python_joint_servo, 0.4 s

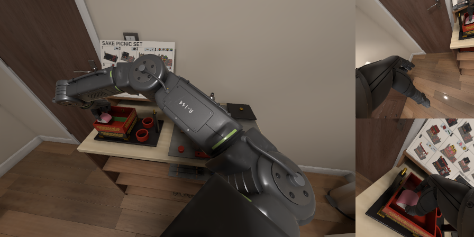R joints 109 3 -125 58 87 -75 106, 674 -79 955, 6 7 -100, 64 -77 -1, 23, tips 12 14 104, 12 61 106, 5 38 52, -9 35 47, -18 35 42. L joints 9 117 19 115 107 -70 33, 428 343 1162, 0 0 -100, -100 0 0, 81, tips 13 10 103, 18 -89 104, 3 -90 105, -11 -90 102, -24 -88 86. Torso joints 655. Base. Head -42 43. Camera 115 -54 1331, 54 -50 -68, -67 -74 0
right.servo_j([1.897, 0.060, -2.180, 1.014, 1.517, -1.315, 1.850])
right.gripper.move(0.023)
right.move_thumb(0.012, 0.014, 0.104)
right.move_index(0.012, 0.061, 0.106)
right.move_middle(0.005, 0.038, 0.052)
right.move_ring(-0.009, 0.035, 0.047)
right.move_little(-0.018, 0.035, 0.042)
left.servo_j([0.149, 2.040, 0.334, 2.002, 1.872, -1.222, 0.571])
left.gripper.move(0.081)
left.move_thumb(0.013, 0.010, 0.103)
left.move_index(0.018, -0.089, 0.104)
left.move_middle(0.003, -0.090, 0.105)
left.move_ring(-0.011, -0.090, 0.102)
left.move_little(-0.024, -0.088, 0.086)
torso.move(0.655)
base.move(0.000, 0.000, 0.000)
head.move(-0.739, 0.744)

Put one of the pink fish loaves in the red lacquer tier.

right.servo_j([1.855, 0.061, -2.182, 1.006, 1.500, -1.292, 1.864])
right.gripper.move(0.008)
right.move_thumb(0.013, 0.023, 0.103)
right.move_index(0.013, 0.053, 0.104)
right.move_middle(0.005, 0.037, 0.053)
right.move_ring(-0.009, 0.036, 0.047)
right.move_little(-0.018, 0.034, 0.043)
left.servo_j([0.150, 2.039, 0.333, 2.003, 1.872, -1.223, 0.571])
head.move(-0.738, 0.744)
